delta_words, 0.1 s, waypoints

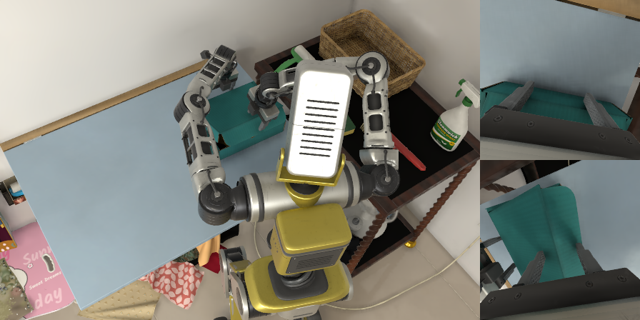R 144 1330 1075, -11 98 18, 51 21 -84, 60. L 15 1405 1245, -8 99 13, 86 0 52, 97. Base. Camera 1460, 6 82 56, 100 -7 0

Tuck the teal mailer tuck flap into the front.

R right 0 tipaway 0 L right 0 B500500500
